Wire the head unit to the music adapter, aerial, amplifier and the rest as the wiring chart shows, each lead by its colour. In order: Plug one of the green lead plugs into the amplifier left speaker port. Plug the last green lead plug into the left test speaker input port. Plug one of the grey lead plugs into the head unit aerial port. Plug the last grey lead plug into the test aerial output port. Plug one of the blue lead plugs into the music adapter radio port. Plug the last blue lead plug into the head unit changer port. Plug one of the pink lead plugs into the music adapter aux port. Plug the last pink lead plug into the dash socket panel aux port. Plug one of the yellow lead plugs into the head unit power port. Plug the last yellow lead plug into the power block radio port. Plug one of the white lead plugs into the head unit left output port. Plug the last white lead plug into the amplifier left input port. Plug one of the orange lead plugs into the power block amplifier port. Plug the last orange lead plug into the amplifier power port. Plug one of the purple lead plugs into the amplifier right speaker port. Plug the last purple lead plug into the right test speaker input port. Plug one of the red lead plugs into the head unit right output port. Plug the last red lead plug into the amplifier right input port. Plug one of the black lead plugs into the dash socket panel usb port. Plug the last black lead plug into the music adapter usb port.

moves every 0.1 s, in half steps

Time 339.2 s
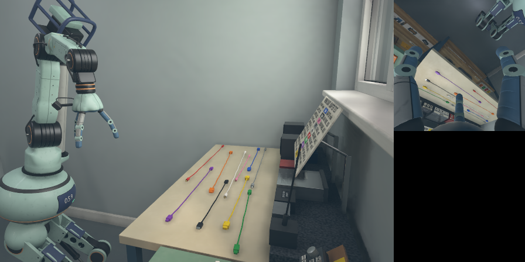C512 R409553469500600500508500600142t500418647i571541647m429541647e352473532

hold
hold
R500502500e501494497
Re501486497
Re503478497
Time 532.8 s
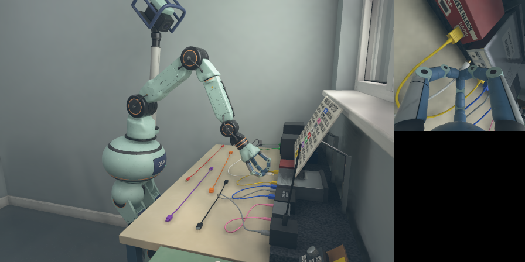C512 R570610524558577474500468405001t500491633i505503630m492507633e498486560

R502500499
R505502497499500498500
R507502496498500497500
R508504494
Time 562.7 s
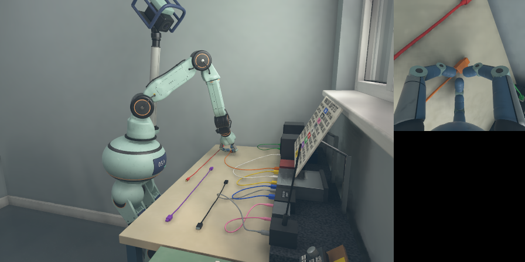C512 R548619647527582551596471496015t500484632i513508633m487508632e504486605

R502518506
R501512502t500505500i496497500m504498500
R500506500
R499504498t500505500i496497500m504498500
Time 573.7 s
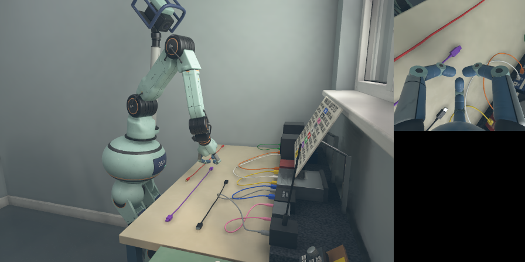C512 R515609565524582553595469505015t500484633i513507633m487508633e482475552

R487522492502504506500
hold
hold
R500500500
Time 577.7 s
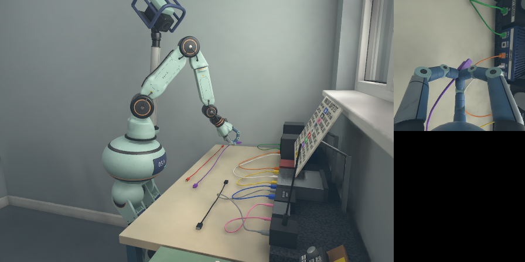C512 R552601622559579518559472424001t500491632i505503630m492506632e490470602

R576504521502534496500
R580504512502534496500
R582504504501534497500
R581504499501532497500
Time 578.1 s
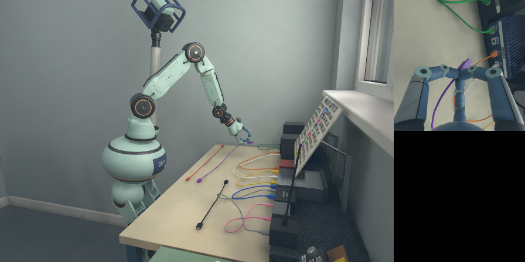C512 R571602626563577500534473410001t500491632i505503630m492506633e496476609

R580506497501532497500
R579510496501532497500
R579514493501530497500
R583518491501528497500
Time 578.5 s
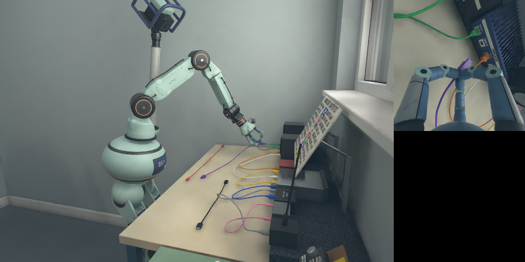C512 R587604625563577488514473405001t500491632i505503630m492506633e503486613

R573520487501524497500
R562522485501520497500
R548522485
R534520487
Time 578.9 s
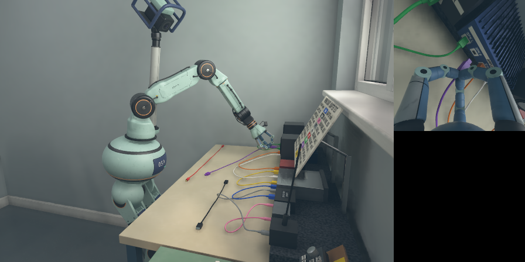C512 R603609623561576478498473404001t500491632i505503630m492506633e509498615

R518512491499500498500t500506496i495497497m508494494
Rt500505497i496498498m506495495
R500500500
hold
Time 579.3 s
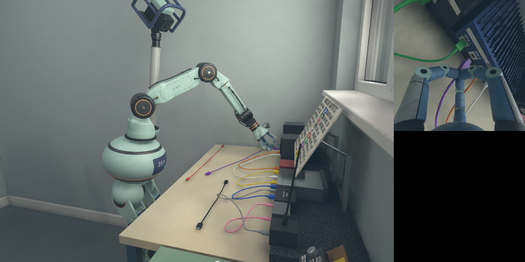C512 R605611622561576477498473404001t500491633i505503630m492506633e511500614

hold
R504500499500502500500
R511498498499504503500
R512498499
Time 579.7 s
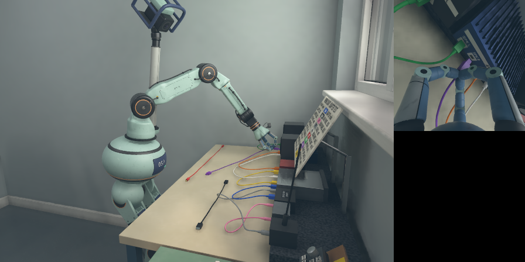C512 R607611621560576476497473404001t500491633i505503630m492506633e511501615

R512498499499502503500
R512498499499504503500
R509502496
R506506494
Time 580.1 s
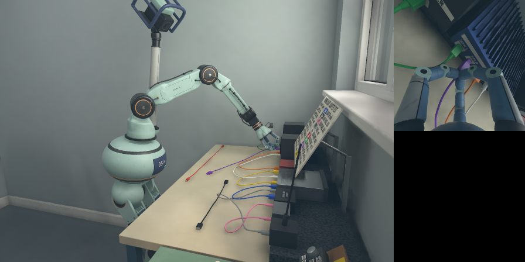C512 R608611621558577475495472404001t500491633i505503630m492506633e512503615

R503506493
R503506493
R502506496
R502504496
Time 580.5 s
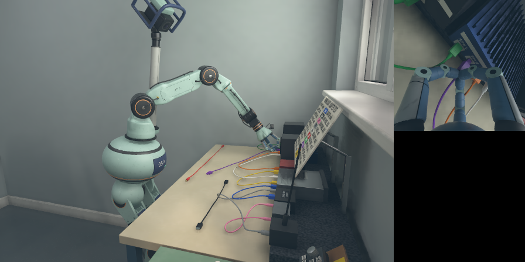C512 R609612620558577475495472404001t500491633i505503630m492506633e513505614

R502504496
R502504496
R504504495
R507502496
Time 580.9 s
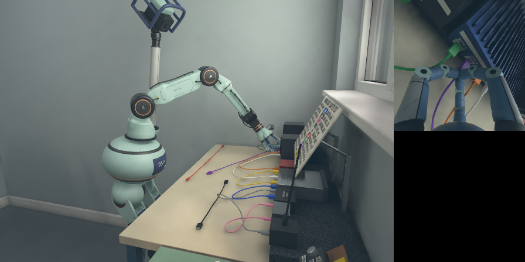C512 R610613619558577475495472404001t500491633i505503630m492506633e513505614

R509500496
R512496497t500506496i495497497m508494494
R515496497t500507495i494496496m510494493
R516500494
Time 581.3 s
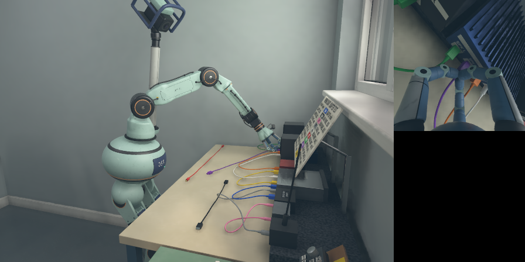C512 R611612619558577475496472404001t500490633i505503630m491505633e513506614

R519502492
R521502491
R519502490
R522502490
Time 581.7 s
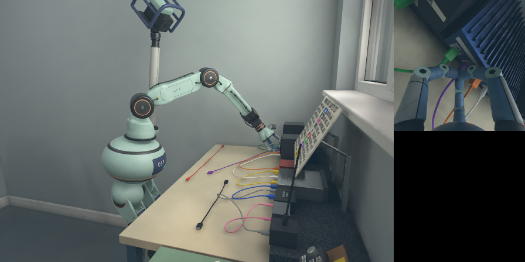C512 R612613619558577475496472404001t500490632i505502630m491505633e514507614

R503502501500500500500
R502500499
hold
hold
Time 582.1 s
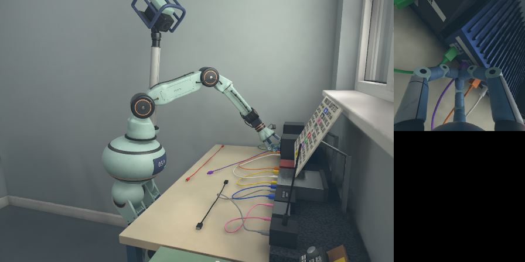C512 R612612619558577475496472404001t500490633i505503630m492505633e514506613

hold
hold
R511500495
R514500493
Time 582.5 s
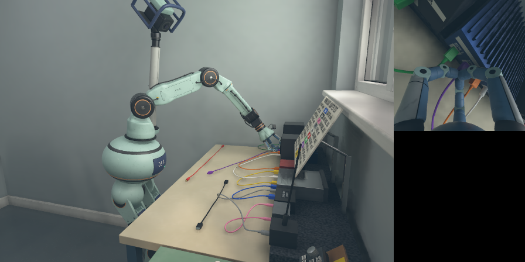C512 R612612619558578475496472404001t500490632i505503630m492505633e514507613

R509500496t500504497i497499498m506496495
R502500499499502498500t500499499i504502501m500500498
R500502500t500495500i508505502m496502499
Rt500495500m495503500
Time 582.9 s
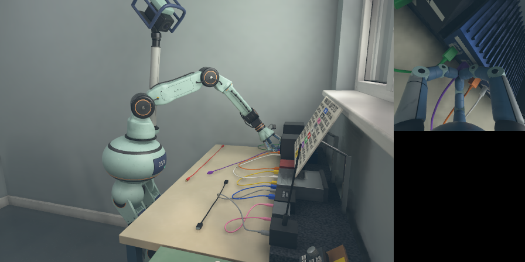C512 R612612618558577475495472404007t500487632i509505631m490506632e514506614

R497498502t500495501i507504503m495503501
R493494504t500496501
R489486505i504502502
R481476508t500497501i501501500m500499500
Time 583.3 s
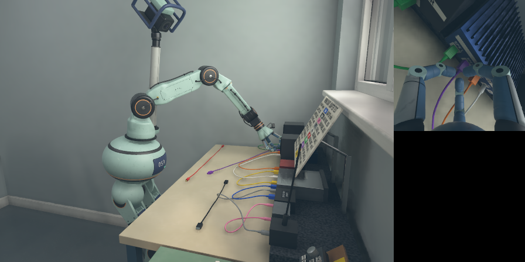C512 R611611619559577475495472404016t500484632i514508633m486508633e513505614

R467460512501506502500t500499501m501500500
R452450515499516503500t500501500i499500500
R432454499499532503500t500502500
R415466480499548503500
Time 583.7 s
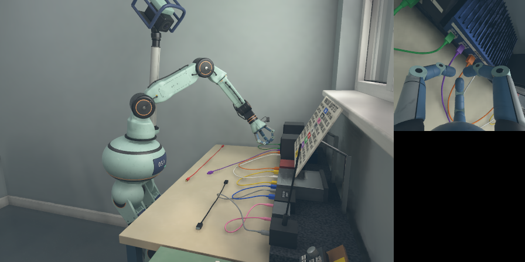C512 R600602620554578468484472405016t500484633i514508633m487508633e507494616

R407480465499556503500
R412494458501558504500
R415500455501560504500
R416502453501562504500
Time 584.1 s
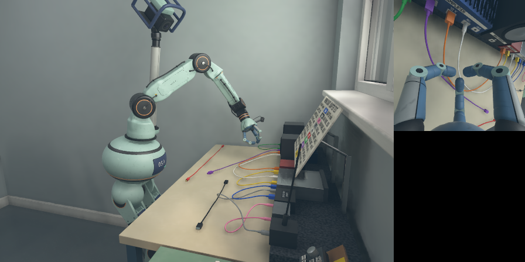C512 R580599611535579449446472420015t500484633i514508633m487508633e503488617

R420500455502560503500
R422500455502560503500
R421502454501560504500
R421502454502560503500
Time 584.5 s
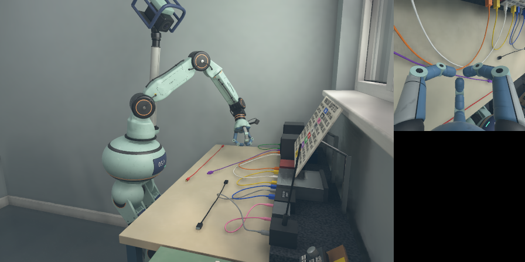C512 R560599599505580440415472455015t500484633i514508633m487508633e502486614

R421500454502560503500
R419500453502562503500
R416504450502562503500
R415506448504560502500
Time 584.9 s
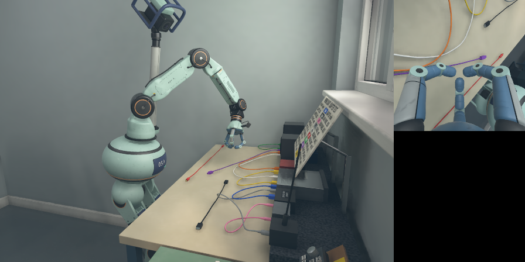C512 R541599589478581445404472496015t500484633i514508633m487508633e501483607

R415512448504558502500
R419518450503552501500
R431526457501544502500
R441532465501536502500
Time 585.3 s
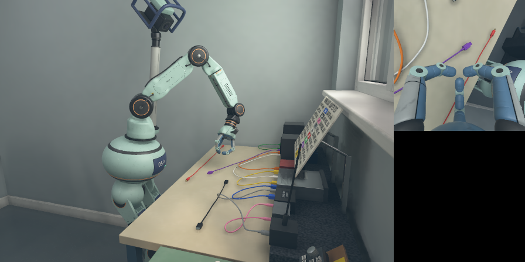C512 R524604579460582458409471530015t500484633i514508633m487508633e501480598

R456532474501520502500
R469530482
R483518492500502500500
hold
